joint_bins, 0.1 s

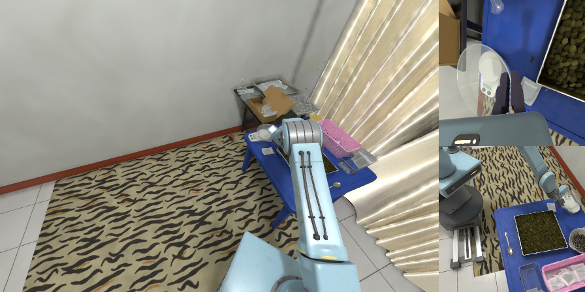R joints -29 67 -13 75 141 1 90, 756 253 90, 64 12 -76, -27 -89 -36, 4. Torso joints 270. Base. Camera 7 223 813, 56 32 -77, 50 -87 0

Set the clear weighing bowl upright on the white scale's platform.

127 129 126 127 129 130 129 0 128 128 128 128
